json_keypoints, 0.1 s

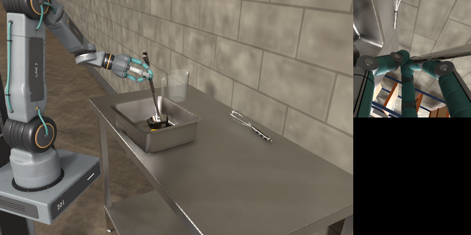R 294 408 244, 86 40 -31, 37 -10 92, 1, tips 0 -13 146, -2 2 143, -9 -3 145. Camera 794 -723 604, -30 87 -40, 94 33 2
{"arm": {"points": [191.0, 359.7, 281.2, 290.6, 409.1, 234.9, 298.4, 407.0, 254.1], "thumb": [0.0, -12.6, 145.8], "index": [-2.1, 2.2, 142.7], "middle": [-9.0, -3.5, 145.1]}}

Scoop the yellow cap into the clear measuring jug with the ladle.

{"arm": {"points": [194.2, 351.1, 269.8, 280.9, 408.3, 202.8, 301.2, 411.7, 258.0], "thumb": [-2.0, 20.5, 119.8], "index": [-14.1, -24.8, 123.7], "middle": [28.4, -17.1, 109.3]}}
